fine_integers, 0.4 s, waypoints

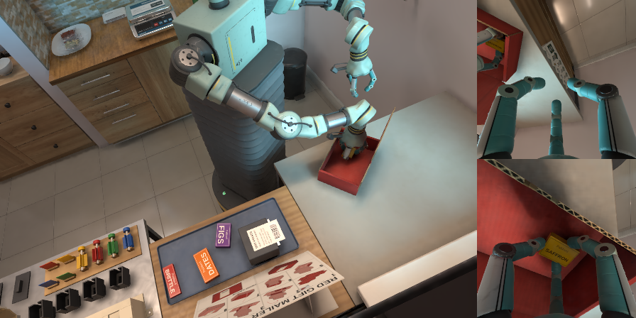R 520 79 805, 0 0 -100, -8 100 0, 40, tips 0 -28 145, 24 14 145, -25 14 145. L 444 278 956, 21 0 -98, -86 48 -18, 42, tips 0 29 146, 25 -15 147, -25 -15 147. Base. Camera 672 -642 1802, -44 37 -82, 79 59 -16
52007,7850,80543,1306,-31346,55,3995,0,-2772,14485,2443,1378,14519,-2452,1383,14502,44418,27793,95573,-15031,25508,-1615,4165,0,2857,14638,2493,-1471,14654,-2504,-1454,14689,0,0,0

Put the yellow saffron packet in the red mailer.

51992,7854,80068,1296,-31389,35,2511,0,-502,13396,-743,-257,12619,650,-232,12701,44414,27811,95566,-15034,25505,-1603,4177,0,2881,14645,2480,-1470,14659,-2504,-1376,14611,6,4,3
